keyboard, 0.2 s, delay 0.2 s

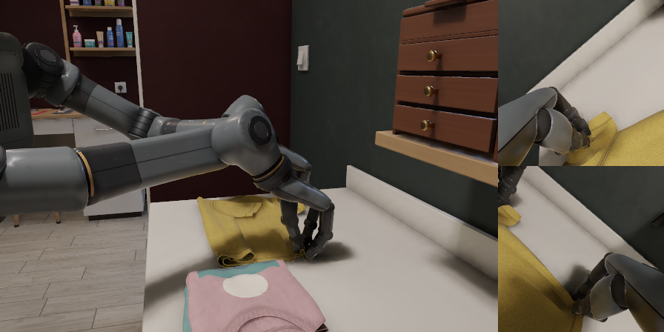R 90 292 625, 0 100 1, 97 0 23, 0, tips 15 39 124, 24 50 125, 6 52 126, -13 47 121. L 98 291 861, 2 100 1, -97 2 -22, 0, tips 15 -39 124, 24 -50 125, 6 -51 126, -13 -47 121. Base. Camera 310, 0 24 97, 100 1 0

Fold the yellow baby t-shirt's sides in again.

R> a1 r5 L> a4 r9 s1
